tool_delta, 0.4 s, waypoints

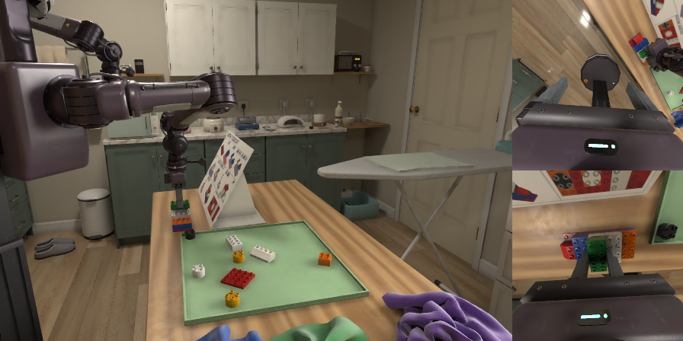R -270 425 1130, 0 100 0, 26 0 -96, 30. L -488 128 1210, 0 100 0, 87 0 -49, 110. Base. Camera 497, 0 27 96, 100 1 0

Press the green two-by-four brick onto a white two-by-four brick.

R500500502500500500491 L500500500500500500500 B500500500
